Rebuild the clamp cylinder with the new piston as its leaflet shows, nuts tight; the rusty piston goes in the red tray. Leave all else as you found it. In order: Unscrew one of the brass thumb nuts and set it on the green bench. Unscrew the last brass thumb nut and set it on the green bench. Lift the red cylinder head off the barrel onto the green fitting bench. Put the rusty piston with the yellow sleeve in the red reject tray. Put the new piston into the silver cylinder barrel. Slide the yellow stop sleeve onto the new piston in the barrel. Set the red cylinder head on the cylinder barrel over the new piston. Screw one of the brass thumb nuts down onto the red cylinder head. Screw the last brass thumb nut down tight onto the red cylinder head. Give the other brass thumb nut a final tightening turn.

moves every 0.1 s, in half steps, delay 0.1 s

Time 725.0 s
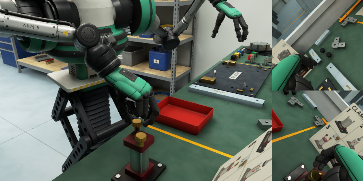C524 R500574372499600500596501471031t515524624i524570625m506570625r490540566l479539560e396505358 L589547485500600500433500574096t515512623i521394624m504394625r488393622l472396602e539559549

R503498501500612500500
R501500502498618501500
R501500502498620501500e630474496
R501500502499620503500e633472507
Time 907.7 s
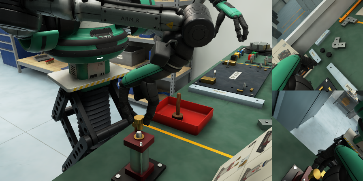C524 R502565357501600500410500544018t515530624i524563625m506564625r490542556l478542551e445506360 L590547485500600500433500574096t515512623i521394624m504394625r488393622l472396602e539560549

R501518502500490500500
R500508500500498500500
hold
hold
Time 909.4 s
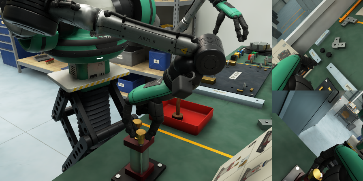C524 R503574357491599506408490537018t515530624i524563625m506564625r490542556l478542551e454508364 L590547485500600500433500574096t515512623i521394624m504394625r488393622l472396602e539560549

R497510504
R498498501
hold
R499498503
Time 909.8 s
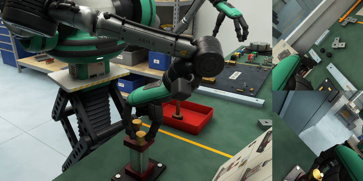C524 R503575357492599506408490537018t515530624i524562625m506563624r490542556l478542551e454508364 L590547485500600500433500574096t515512623i521394624m504394625r488393622l472396602e539560549

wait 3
R499496503
R499492503
R497484504499500498500
R497476504497500495500
R496468504496500491500
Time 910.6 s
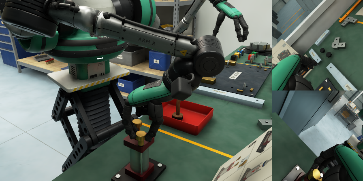C524 R503574357492600506408490537018t515529625i524562625m506563625r490542556l478542551e453508363 L590547485500600500433500574096t515512623i521394624m504394625r488393622l472396602e539560549

R496468504495500489500
R496480502493500490500
R498490501495500494500
R500494500498500496500
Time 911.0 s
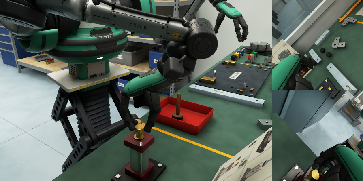C524 R502569357498600502407498537018t515530625i524562625m506563625r490542556l478542551e449504362 L589547485500600500433500574096t515512623i521394624m504394625r488393622l472396602e539560549

hold
R500498500
hold
hold
R500502500501500502500
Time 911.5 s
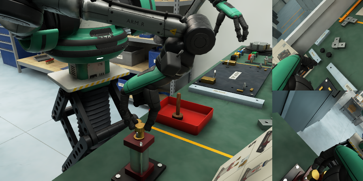C524 R502568357500600501407500537018t515530625i524562625m506563625r490542556l478542551e448503362 L590547485500600500433500574096t515512623i521394624m504394625r488393622l472396602e539560549

R501506497504500504500
R503510496508500507500
R503512496509500509500
R503512496508500507500e521510512
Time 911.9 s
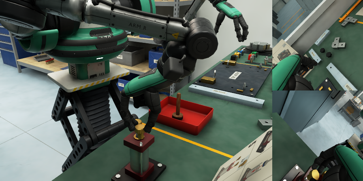C524 R502569357497600504407496537018t515530625i524562625m506563625r490542556l478542551e449505362 L590547485500600500433500574096t515512623i521394624m504394625r488393622l472396602e539560549

R501512497505500506500
R500510500
R499510503501500502500
R499510503
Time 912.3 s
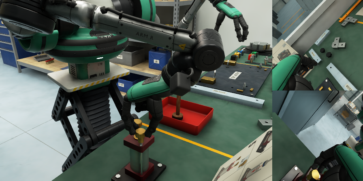C524 R503572357493599508408490537018t515530625i524562625m506563625r490542556l478542551e453507363 L590547485500600500433500574096t515512623i521394624m504394625r488393622l472396602e539560549

R499510503t499512497i499494498m501496499
R497512504
R498498501
R499496503
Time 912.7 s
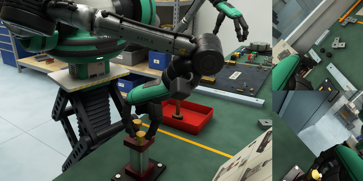C524 R503574357493599508408490537018t515529625i524562625m506562624r490542556l478542551e453508363 L590547485500600500433500574096t515512623i521394624m504394625r488393622l472396602e539560549

R499498503
hold
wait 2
R497494504
R497488504499500498500
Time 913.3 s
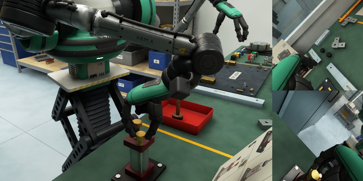C524 R503573357493599508408490537018t515529625i524562625m507563625r490542556l478542551e453508363 L590547485500600500433500574096t515512623i521394624m504394625r488393622l472396602e539560549

R497480504496500496500
R497472504491500491500t500514496m500497499
R496474504488498490500t501514496i499495499m500497499
R496484504489498492500t502505498i500499500m499498499
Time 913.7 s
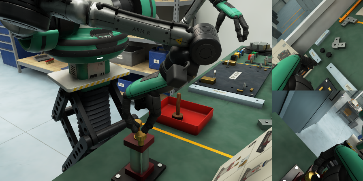C524 R502570357497600504407496537003t515540622i523557623m507560624r490542556l478542551e451505362 L590547485500600500433500574096t515512623i521394624m504394625r488393622l472396602e539560549

R498492501495500494500i500499500m499498499
Rt500494504i501501502m500498502r501498510l501497509
Rt499494504i501500502m500499502
Rt499498502i501498501m500498501
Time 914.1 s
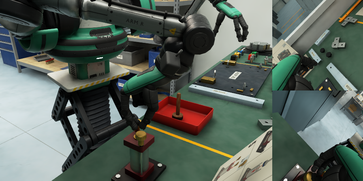C524 R502568357500600500407500537003t516539623i523557625m506557625r490541562l479539556e447503362 L590547485500600500433500574096t515512623i521394624m504394625r488393622l472396602e539560549

Rt500504500i500495500m500496500
Rt500496500i500504500m500504500
Rt500488500i500512500m500511500
Rt500485500i500515500m500514500
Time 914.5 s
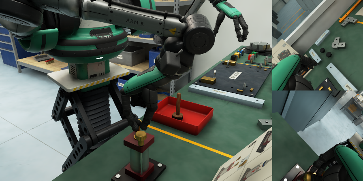C524 R502568357500600500407500537005t515537624i524556625m506558625r491540566l479539560e447503362 L590547485500600500433500574096t515512623i521394624m504394625r488393622l472396602e539560549

hold
hold
Rt500498500
hold
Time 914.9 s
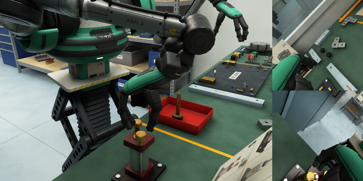C524 R502568357500600500407500537030t515524624i524569626m506570625r491540566l479539560e447503362 L590547485500600500433500574096t515512623i521394624m504394625r488393622l472396602e539560549

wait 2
R500500500
R500502500
R500506500
R500508500
R500512500
R500518500
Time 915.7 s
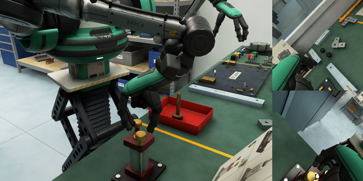C524 R502569357500600500407500537030t515524624i524569626m506570625r491540566l479539560e448503362 L590547485500600500433500574096t515512623i521394624m504394625r488393622l472396602e539560549

R500522500
R499520498
R499514498
R500510500
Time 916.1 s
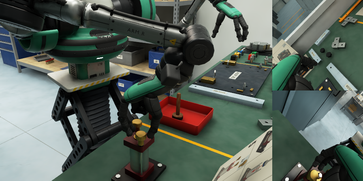C524 R502573357500600500407500537030t515524624i524569626m506570625r491540566l479539560e448505361 L590547485500600500433500574096t515512623i521394624m504394625r488393622l472396602e539560549

hold
hold
hold
Rt500504500i500495500m500497500
Rt500505500i500494500m500495500
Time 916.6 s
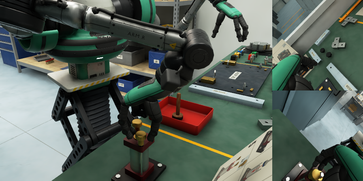C524 R502575357500600500407500537030t515524624i524569626m506570625r491540566l479539560e448506361 L590547485500600500433500574096t515512623i521394624m504394625r488393622l472396602e539560549

R500498500498502501500t500505500i500494500
Rt500501500i500494500m500495500
R498500501500502500500t500499500i500494500m500495500
R498500501500506500500i500499499m500495500
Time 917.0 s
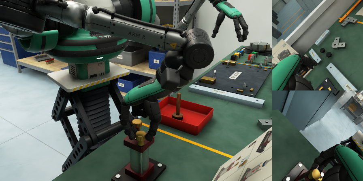C524 R502574357500600500407500538021t515528625i524563626m506564625r491540566l479539560e448506361 L590547485500600500433500574096t515512623i521394624m504394625r488393622l472396602e539560549

R500500500500516500500m500495500
R502500499500530500500t500506499i499496499m500500499
R501502497502562499500t501510498i499493499m500498498r500500498l500501498e479506490
R499502498502596499500t501510498m500497498r500500497l501500497
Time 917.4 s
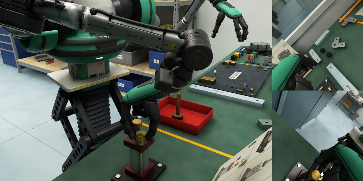C524 R502575357500600500412500548020t515526625i524562625m506561626r491540566l479539560e448507361 L590547485500600500433500574096t515512623i521394624m504394625r488393622l472396602e539560549

R499500498500616500500t502509498i499493498l501500497e444502477
R499500498500620500500t503510498m500495498r499500497l501500497
R499500498502620499500t504511497i498493498r499500497
R499500498502622499500t504511497i498492498r500500497l500500498
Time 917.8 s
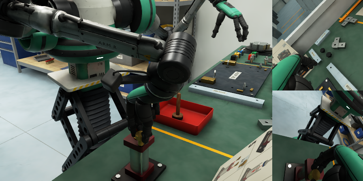C524 R502575357499600499466501594018t513528624i525560626m506562625r490540563l479539556e438508357 L590547485500600500433500574096t515512623i521394624m504394625r488393622l472396602e539559549

R498500496502622499500r500501497l500500498
R496500497499620498500l500500498
R496500497499620498500i498491497r500501497l500501498
R496500497499618498500
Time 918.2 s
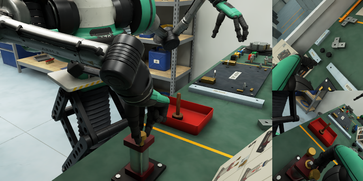C524 R503575357499600500547501588017t514529624i524561626m506562625r490541559l479539554e416508354 L590547485500600500433500574096t515512623i521394624m504394625r488393622l472396602e539559549

R497500499501608497500
R497500499501596497500t504510498m499494498r500501499l500501499
R497500499499586498500
R498500501500578500500
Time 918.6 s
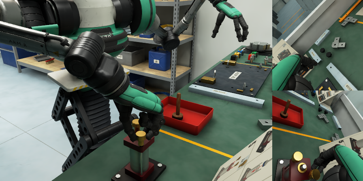C524 R503575357499600500595501532017t514529624i524561626m506562625r490542557l479540552e400505357 L590547485500600500433500574096t515512623i521394624m504394625r488393622l472396602e539559549

R496500502500574500500e487480509
R496502502500574500500e489506501
R496502502498580501500e501528493
R496500502498590501500e518534487
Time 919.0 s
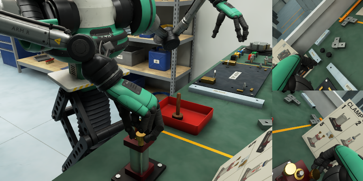C524 R503575357500600501598500480017t515529624i524561626m505561625r490542557l478541551e397502358 L590547485500600500433500574096t515512623i521394624m504394625r488393622l472396602e539560549

R498500501498600501500
R498500501500610500500
R499500503498616501500
R499500503499620503500e618486495
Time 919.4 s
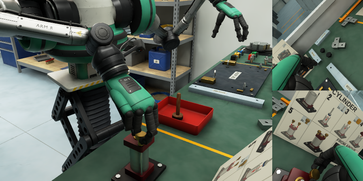C524 R502575357500600501564501423017t515529624i524561626m505561625r490542557l478541551e405505356 L590547485500600500433500574096t515512623i521394624m504394625r488393622l472396602e539559549

R499500503499620503500e623482505
R499498503499620503500i498490496m501497498r499501499l500501499e619484514
R499498503499620503500
R499498503501620502500e597496523
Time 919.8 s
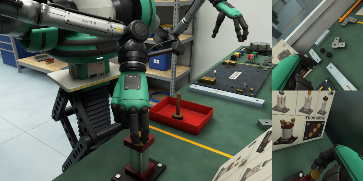C524 R502575357501600501486501401017t515528625i524561626m506561625r490543556l478541551e427502356 L590547485500600500433500574096t515512623i521394624m504394625r488393622l472396602e539560549

R499498503501620502500e588478532
R501496502501620502500e579470537
R501496502501600502500
R501496502501556502500e526500512
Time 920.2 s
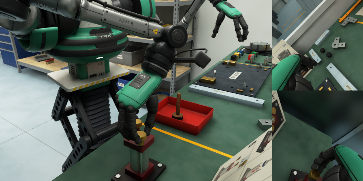C524 R502575357501600500417501444017t515528624i524561625m507561624r490543556l478542551e444499361 L590547485500600500433500574096t515512623i521394624m504394625r488393622l472396602e539559549

hold
hold
Rt502507498i498492498m500498500
hold
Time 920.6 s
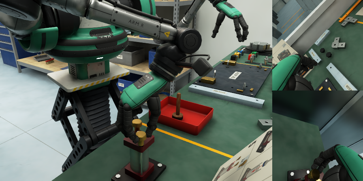C524 R502575357500600500406500466018t515528624i525561625m507561625r490543556l478542551e447499363 L590547485500600500433500574096t515512623i521394624m504394625r488393622l472396602e539560549

Rl500500501
hold
R501496502
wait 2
R501496502500496500500t501504499i499495498m500499499
R501496502500490500500t500501500i500499500m500499500
R501496502500478500500t500499500i500501500m500501500
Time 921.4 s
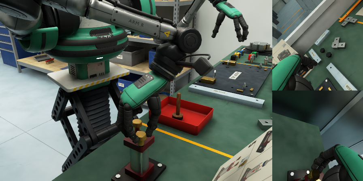C524 R502575357500600500407500464019t515528624i525562626m507562625r489543556l477542551e447499363 L590547485500600500433500574096t515512623i521394624m504394625r488393622l472396602e539560549

R500496500500462500500t500498500i500501500m500502500
R500498500499432498500t500497500i499501500m500502500
R500500500499402498500t500497500i499502500m500502500e456472493
R500500500499386498500t500496500i499508499m500506500r500499502l500500501
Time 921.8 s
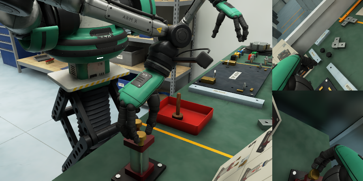C524 R502574357500600500425501434024t515525624i524564626m507564626r489543556l477542551e444498362 L590547485500600500433500574096t515512623i521394624m504394625r488393622l472396602e539560549

R500498500498382501500t500498500m500506500r500500504l501497503e427476487
R498498501498382501500i500504499m500504500r501497505l501499503
R498500501499382498500t500501500r500498506l501498505
R497500499501382497500i500499500r500500504
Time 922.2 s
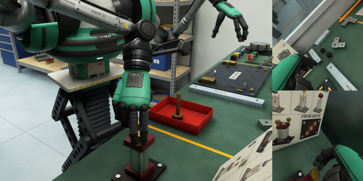C524 R503574357499600500498500400033t515523624i524571625m507570626r490541561l478540554e430493359 L590547485500600500433500574096t515512623i521394624m504394625r488393622l472396602e539560549

R497500499499382498500r500501503l501499504e373554483
R497500499499384498500r500500502
R496502497499388498500
R498500496500398500500r500499501l500500501
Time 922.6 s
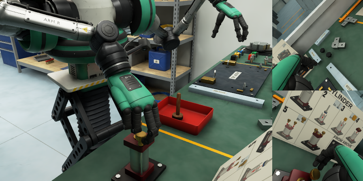C524 R502574358499600500572500430031t515524624i524570625m507570626r490541565l479539559e407501357 L589547485500600500433500574096t515512623i521394624m504394625r488393622l472396602e539560549

R499500498502410499500
R501500497502418499500
R500500496501422497500e490528498
R500500496502422499500e498544492
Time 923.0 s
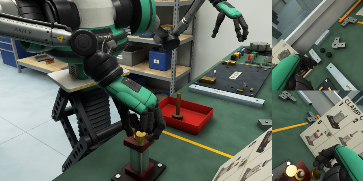C524 R502574358499600499599501486031t515524624i524570625m507570626r490540566l479539560e396506358 L590547485500600500433500574096t515512623i521394624m504394625r488393622l472396602e539560549

R498500496502420499500e512550487
R498502496502412499500e530552487
R501500497502402499500
R500500500502394499500
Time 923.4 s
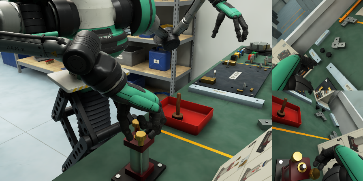C524 R502574357500600499590501543031t515524624i524570625m507570626r490540566l479539560e398514356 L590547485500600500433500574096t515512623i521394624m504394625r488393622l472396602e539560548

R501502502500386500500
R501500502500382500500
R501500502501380502500e615504498
R501502502499380503500
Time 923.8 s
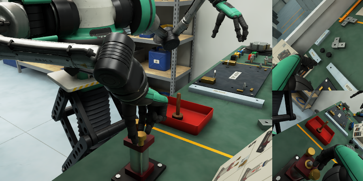C524 R502574357501600500533500594031t515524624i524570625m507570626r490540566l479539560e414519353 L590547485500600500433500574096t515512623i521394624m504394625r488393622l472396602e539560549

R500500500498380501500e608486515
R501500502498380501500
R500498500496382502500e588484523
R500502500496382502500e575470525
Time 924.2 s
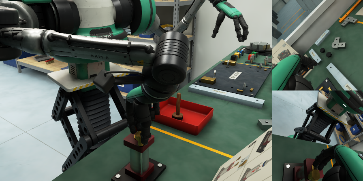C524 R502574357502600501453500588031t515524624i524570625m507570626r490540566l479539560e435518355 L590547485500600500433500574096t515512623i521394624m504394625r488393622l472396602e539559549

R499500498496382502500e556462523
R499500498496412502500e535470516
R499500498496458502500
R499500498
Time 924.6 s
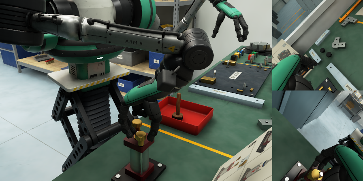C524 R503575358501600501408500538031t515524624i524570625m507570626r490540566l479539560e446513359 L590547485500600500433500574096t515512623i521394624m504394625r488393622l472396602e539560549

hold
R499498498498500501500
Rt500504500i500496500m500495500
Rt500505500i500495500m500494500
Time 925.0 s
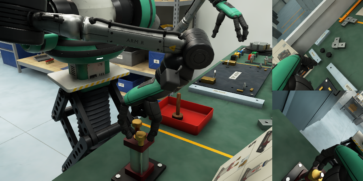C524 R502575357500600500407500537031t515524624i524570625m507570626r490540566l479539560e447512359 L590547485500600500433500574096t515512623i521394624m504394625r488393622l472396602e539560548

R500500500t500505500i500495500m500494500
R500500500500502500500t500499500i500495500m500494500
Rt500499500i500495500m500494500
R498500501500504500500i500495500m500499499
